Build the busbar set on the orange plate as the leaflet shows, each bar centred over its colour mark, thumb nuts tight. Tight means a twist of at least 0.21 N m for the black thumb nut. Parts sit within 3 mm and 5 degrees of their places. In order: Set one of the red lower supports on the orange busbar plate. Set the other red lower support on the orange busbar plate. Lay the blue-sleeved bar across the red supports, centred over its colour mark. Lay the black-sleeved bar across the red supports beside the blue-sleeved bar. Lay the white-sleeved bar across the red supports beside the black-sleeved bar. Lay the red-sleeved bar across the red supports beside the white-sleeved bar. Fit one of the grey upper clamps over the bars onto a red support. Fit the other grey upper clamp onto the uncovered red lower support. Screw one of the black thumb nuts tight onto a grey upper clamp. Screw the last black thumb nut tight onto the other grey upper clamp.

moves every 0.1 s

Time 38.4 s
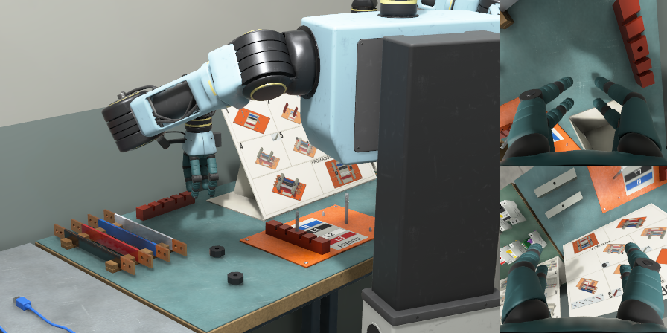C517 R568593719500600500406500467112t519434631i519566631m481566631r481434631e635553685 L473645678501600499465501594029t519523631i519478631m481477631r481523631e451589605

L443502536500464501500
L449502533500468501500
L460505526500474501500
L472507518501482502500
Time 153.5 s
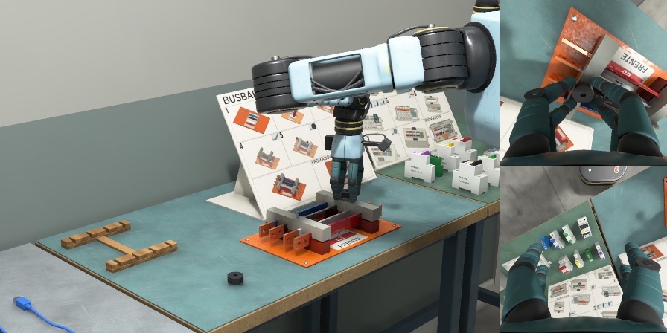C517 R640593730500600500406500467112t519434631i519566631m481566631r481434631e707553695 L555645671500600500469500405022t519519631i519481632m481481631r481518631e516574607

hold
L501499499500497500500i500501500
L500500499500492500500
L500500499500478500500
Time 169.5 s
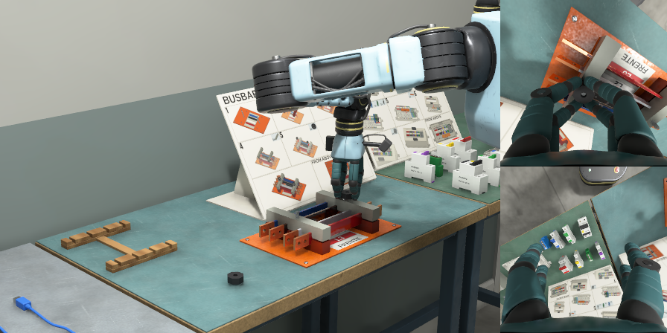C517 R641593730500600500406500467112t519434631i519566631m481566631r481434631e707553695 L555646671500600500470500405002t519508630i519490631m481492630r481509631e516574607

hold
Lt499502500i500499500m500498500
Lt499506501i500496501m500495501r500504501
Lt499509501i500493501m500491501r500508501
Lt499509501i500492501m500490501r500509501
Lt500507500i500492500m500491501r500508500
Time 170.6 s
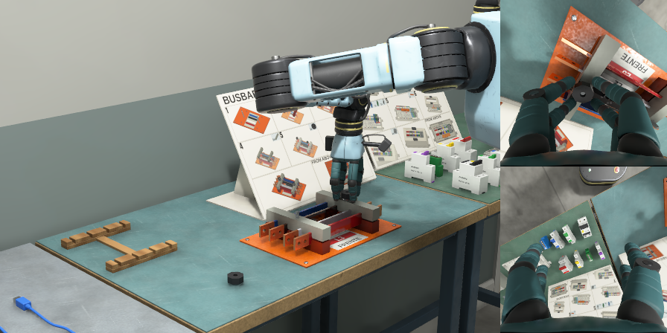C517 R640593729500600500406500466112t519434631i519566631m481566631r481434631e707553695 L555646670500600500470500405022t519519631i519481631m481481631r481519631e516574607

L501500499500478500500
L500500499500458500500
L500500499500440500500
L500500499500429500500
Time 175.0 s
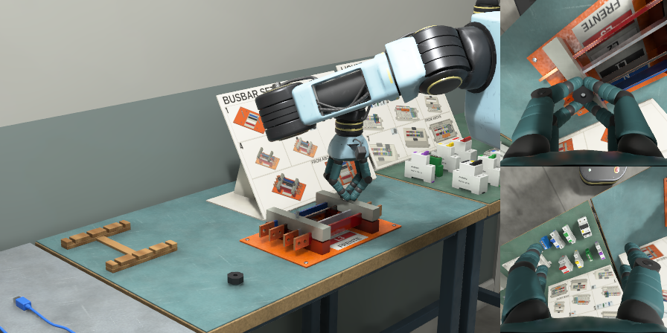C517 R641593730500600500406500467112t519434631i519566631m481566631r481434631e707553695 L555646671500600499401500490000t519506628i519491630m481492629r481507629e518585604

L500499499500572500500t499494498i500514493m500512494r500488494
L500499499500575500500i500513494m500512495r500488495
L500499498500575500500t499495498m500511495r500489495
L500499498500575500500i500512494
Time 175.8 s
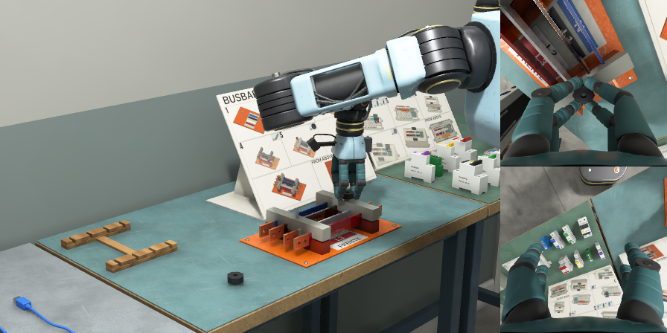C517 R641593730500600500406500467112t519434631i519566631m481566631r481434631e707553695 L555646671499600500486500599000t519507629i519491630m481492630r481508630e517581605

L499500499500575500500t500497499i500508497
L499500499500575500500i500507497m500506498r500494497e498492503
L499500499500575500500t499498500i500506498m500505499r500494498
L499499499500575500500i500505498m500504499r500495498
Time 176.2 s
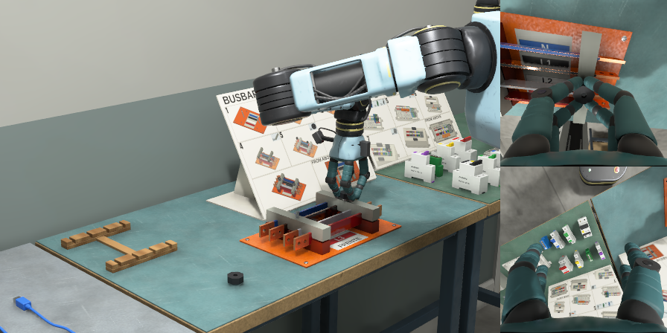C517 R641593729500600500406500467112t519434631i519566631m481566631r481434631e707553695 L555646671500600500571500570001t519508630i519491630m481492630r481509630e517579605

L499499499500575500500
L499500499500576500500t499499500i500504499m500502499r500496499
L500500499500576500500i500503499r500497499
L500500499500576500500t499500500i500502500m500501500r500498500
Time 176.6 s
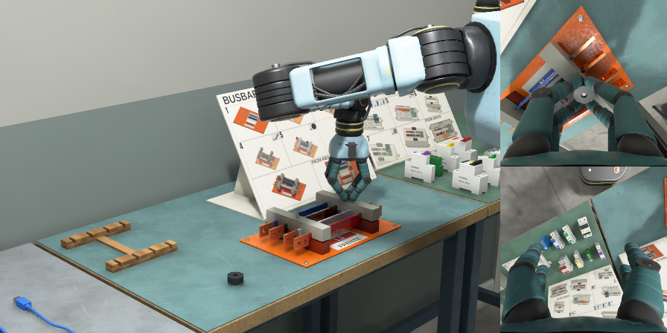C517 R641593730500600500406500466112t519434631i519566631m481566631r481434631e707553695 L555646671500600500600500495002t519508630i519491631m481492630r481510631e516577606

L500500499500575500500i500501499
L500500499500575500500t500501500m500499500r500498499
L500500499500573500500i500501499r500499499
L500500499500564500500
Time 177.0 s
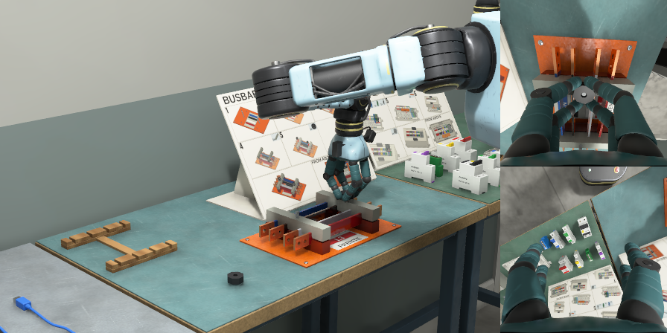C517 R641593730500600500406500466112t519434631i519566631m481566631r481434631e707553695 L555646671500600500565500424002t520508630i519489631m481492630r481511631e516576606

L500500499500553500500t499501501r500498500
L500499499500543500500e500495504
L500499499500537500500
L500499499500526500500
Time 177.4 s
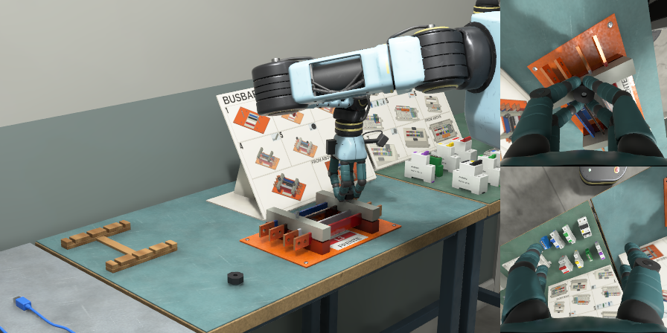C517 R640593730500600500406500466112t519434631i519566631m481566631r481434631e707553695 L555646671500600500527500404002t520506630i519488631m481494629r481511632e516575607

hold
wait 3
Lt499503501
Lt499506501i500501499m500494501r500500499
Lt499510502i500497500m500490502r500504500
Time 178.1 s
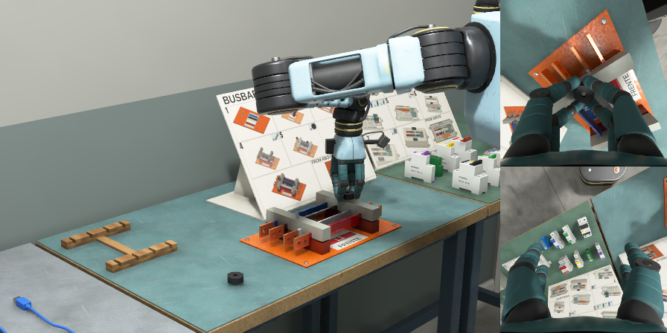C517 R640593730500600500406500466112t519434631i519566631m481566631r481434631e707553695 L555646671501600500515500401002t521506629i519488631m481494629r481511631e516574607

Lt498512502i500494500m500488502r500507500
Lt498513502i500494500m500487502r500507500
L500500498t498510501m500490502
L500500498500501500500t499503500m500496501
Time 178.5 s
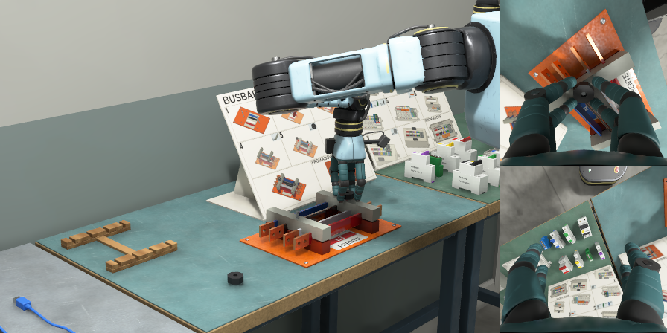C517 R640593729500600500406500466112t519434631i519566631m481566631r481434631e707553695 L555646671500600500515500401022t519520631i519482631m481481631r481518631e516574607

Lm500499500
L501498499
L501489499t500499500
L500479498500499500500
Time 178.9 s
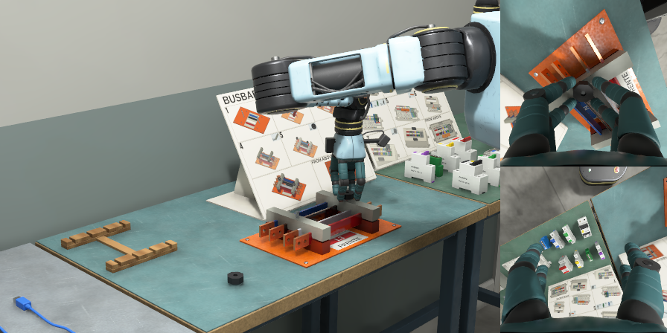C517 R640593730500600500406500467112t519434631i519566631m481566631r481434631e707553695 L555645670500600500514500401022t519519631i519481631m481481631r481519631e516574607

L498472493500495500500
L495471487500489500500
L489479476500480500500
L484489466500472500500
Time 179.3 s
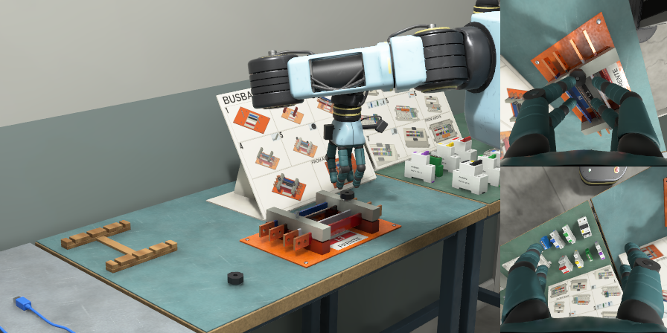C517 R640593730500600500406500466112t519434631i519566631m481566631r481434631e707553695 L553637667500600500523500403021t519519631i519481631m481481631r481519631e514571602

L480498458500465500500
L478503453499461500500
L477506451499460500500
L476507451499459500500
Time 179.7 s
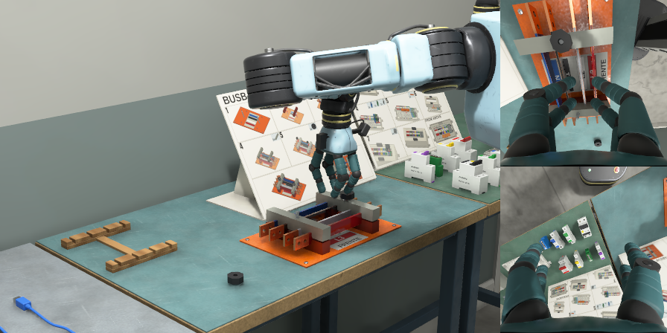C517 R640593729500600500406500467112t519434631i519566631m481566631r481434631e707553695 L546637652501600501564500423021t519519631i519481631m481481631r481519631e512567586

L475507452500459500500
L474506453500458500500
L473506455499459500500
L472506456499459500500
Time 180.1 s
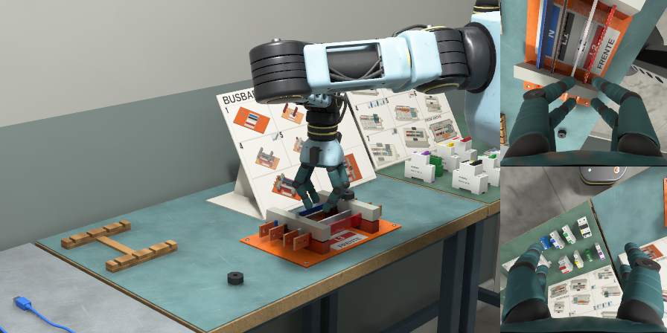C517 R640593729500600500406500467112t519434631i519566631m481566631r481434631e707553695 L537640637501600501591500460021t519519631i519481631m481481631r481519631e515561569

L470507457499459500500
L469506458500458501500e518481462
L468506459500458501500e519483466
L467506461500458501500e519487469
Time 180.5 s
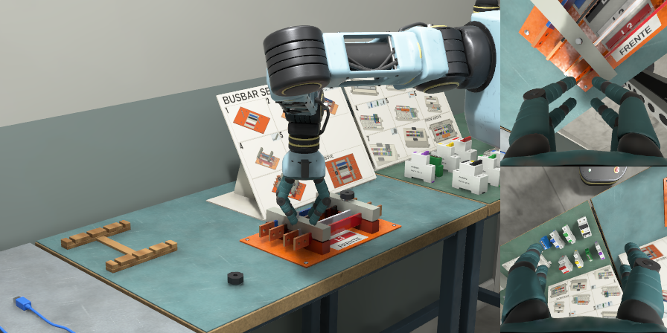C517 R640593729500600500406500466112t519434631i519566631m481566631r481434631e707553695 L527642624500600501600500505021t519519631i519481631m481481631r481519631e520554556

L466507462500459500500
L465507463499459500500
L464506464499459500500
L463506465499459500500
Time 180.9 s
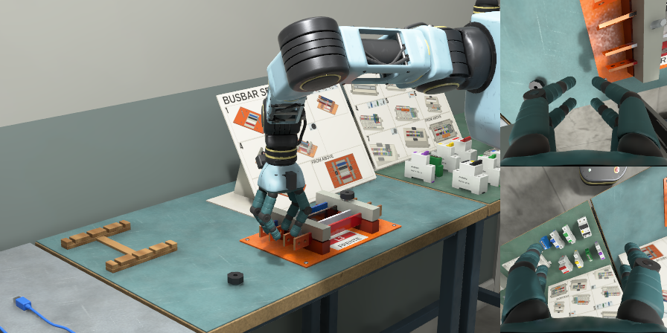C517 R640593729500600500406500467112t519434631i519566631m481566631r481434631e707553695 L515644612500600500588500548021t519519631i519481631m481481631r481519631e526550548

L461506466500459501500e511496487
L461506467500459501500e509499489
L461506469500460501500
L464506470500462501500
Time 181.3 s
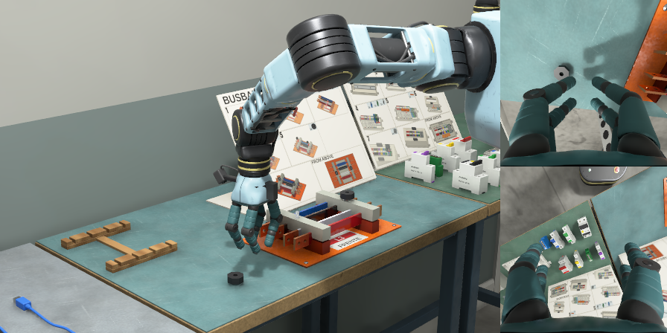C517 R640593729500600500406500467112t519434631i519566631m481566631r481434631e707553695 L502647602500600500558499582021t519519631i519481631m481481631r481519631e529549544

L470507475500468501500
L478509481500476501500
L487511489499485500500
L494512494
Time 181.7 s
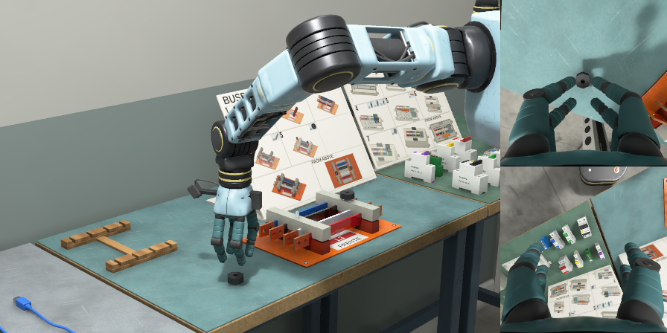C517 R640593729500600500406500466112t519434631i519566631m481566631r481434631e707553695 L495650597500600500534500594021t519519631i519481631m481481631r481519631e529549544

L499509498
L501505499
hold
L501500499
hold
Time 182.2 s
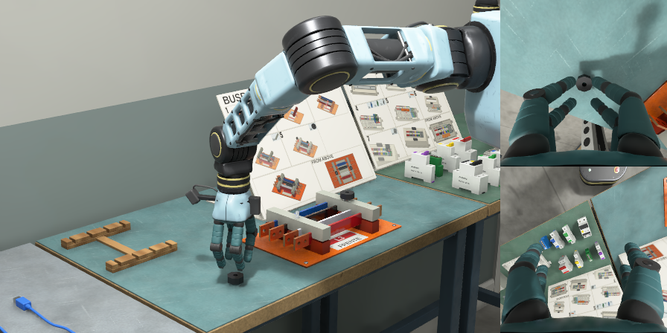C517 R640593729500600500406500466112t519434631i519566631m481566631r481434631e707553695 L495652596500600500533500594021t519519631i519481631m481481631r481519631e528550546

hold
hold
hold
hold
hold
hold
L502499500
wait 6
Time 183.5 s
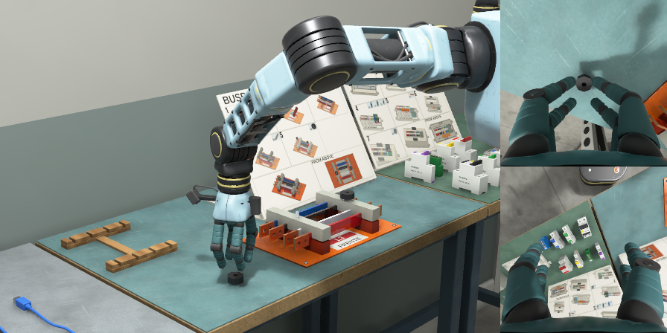C517 R640593729500600500406500467112t519434631i519566631m481566631r481434631e707553695 L495652596500600500533500594021t519519631i519481631m481481631r481519631e528550546

L501508500501499501500t500501500i500499500m500499500
L502517500
L502524500
L502523500500499500500
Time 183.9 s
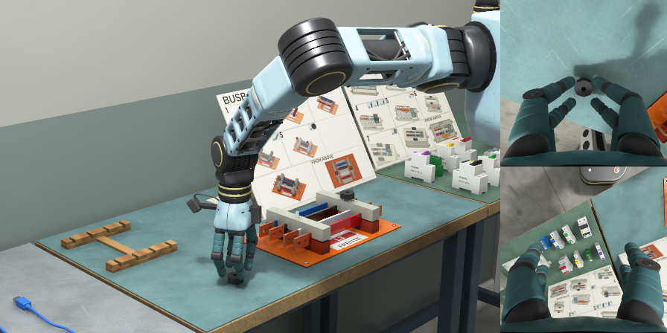C517 R640593729500600500406500467112t519434631i519566631m481566631r481434631e707553695 L495657597500600500532500595023t519520631i519481631m481480631r481519631e526551547

L501516500
hold
hold
L502500499
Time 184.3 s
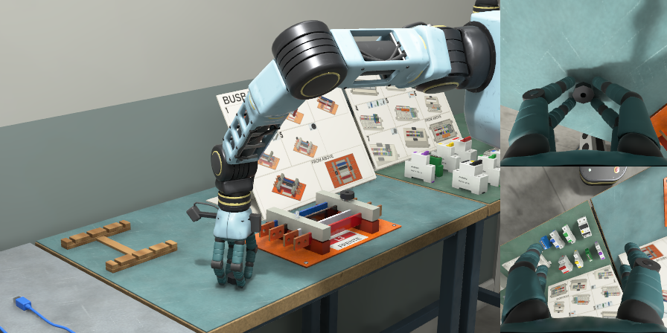C517 R640593729500600500406500466112t519434631i519566631m481566631r481434631e707553695 L495660597500600500532500595023t519520631i519481631m481480631r481519631e524552550

hold
hold
Lt500494500i500505500m500505500r500494500
hold
Lt500494500i500505500m500505500r500494500
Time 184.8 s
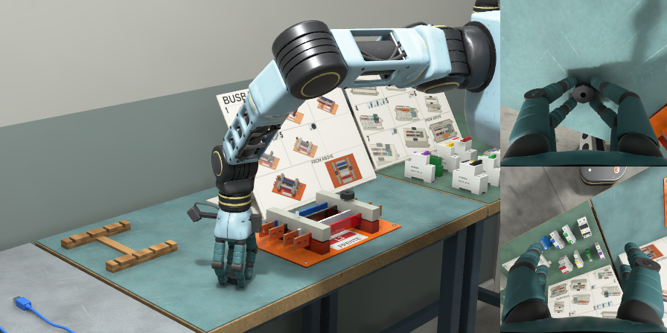C517 R640593729500600500406500467112t519434631i519566631m481566631r481434631e707553695 L495660597500600500532500595016t519516631i519483631m481483631r481515631e524552550

Lt500496500i500505500m500505500r500496500
Lt500493498i500509497m500509497r500490497
Lt500487494i500518492m500518492r500481491
L501495500i500518492m500517492r500482491e502503497
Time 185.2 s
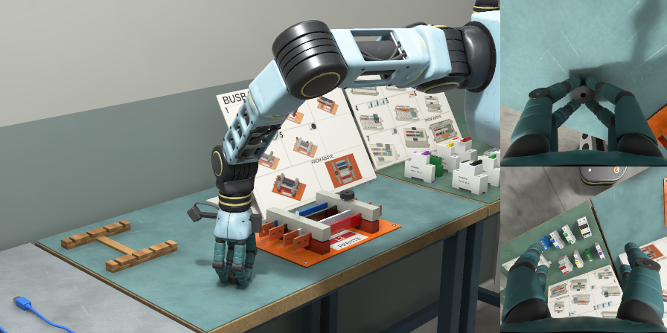C517 R640593729500600500406500466112t519434631i519566631m481566631r481434631e707553695 L495660597500600500532500595006t519510631i519488631m481489630r481510631e524552550

L501487500500499500500t500493498i500511496m500511496r500489495
L503481502500496500500t499497499i500507497m500505498r500494497
L506480506500490500500t499498500i500505498m500503499r500496498
L509483512500481500500t499500500i500504499m500502500r500498499
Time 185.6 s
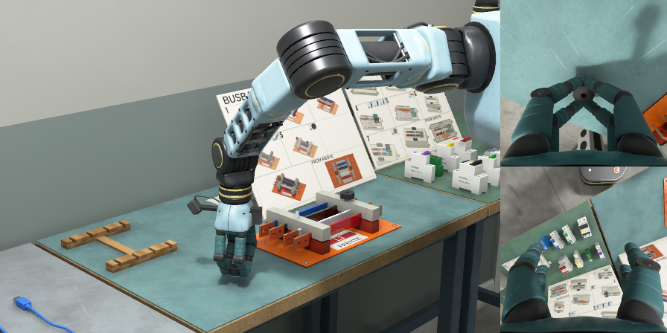C517 R640593729500600500406500466112t519434631i519566631m481566631r481434631e707553695 L496656597500600500528500596000t520507629i519491630m481493629r481507629e526551547

L513486517500472500500t499501500i500502499m500501500r500499499
L516488522500465500500i500502500m500500501r500499500
L518489524500461500500t499501500i500501500m500499500r500499500
L519489526500460500500r500500501e495506506
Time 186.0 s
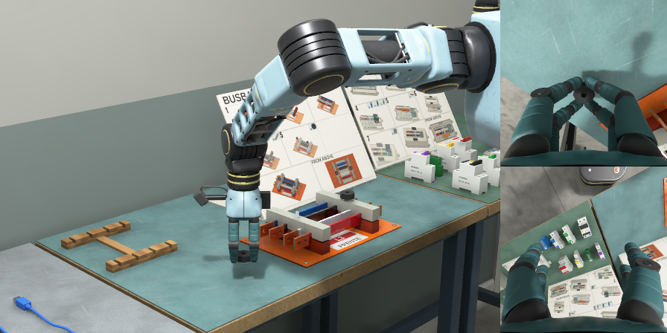C517 R640593729500600500406500467112t519434631i519566631m481566631r481434631e707553695 L500652604500600500495500600003t519509630i519491630m481492630r481509630e526551548

L519489526500459500500i500500499m500498500e495506505
L519489526500459500500i500499500r500501500e494508507
L519489526500458500500t499501501m500498501
L519489526500458500500
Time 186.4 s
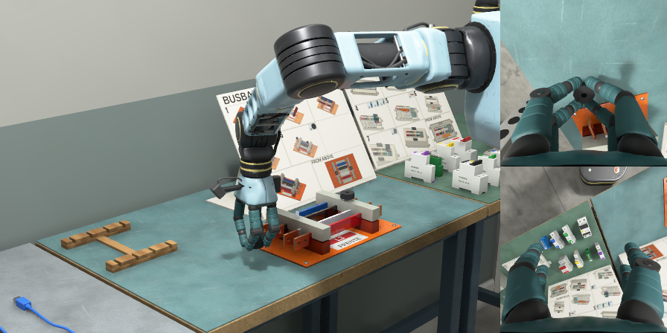C517 R640593729500600500406500466112t519434631i519566631m481566631r481434631e707553695 L505649612500600500452500587003t519509630i519490630m481491630r481509630e524553550

L519489526500458500500
L519489526500458500500
L519489526500458500500
L519489526500459500500
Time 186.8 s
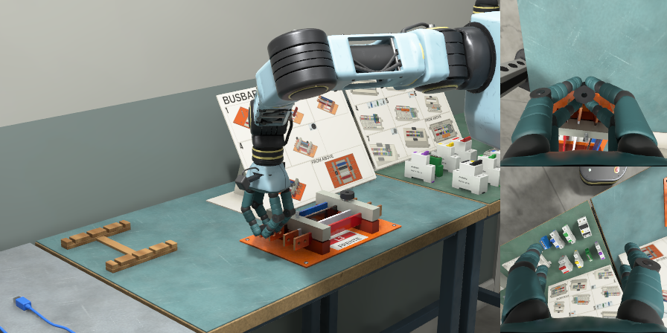C517 R640593729500600500406500466112t519434631i519566631m481566631r481434631e707553695 L511646620500600500418500557004t519510631i519490630m481490630r481510630e522555554

L520489526500459500500
L519489526500459500500
L519489526500458500500
L519489526501458500500
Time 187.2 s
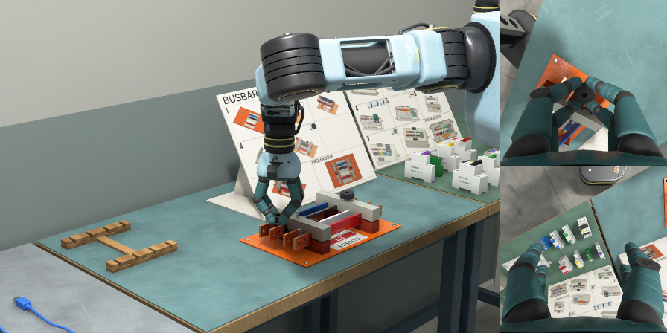C517 R640593729500600500406500467112t519434631i519566631m481566631r481434631e707553695 L517642629500600499401500515004t519510631i519490630m481490630r481510630e519557559

L519489526501458500500
L519489526501459500500m500499500
L519489525500460500500
L517491522500464500500
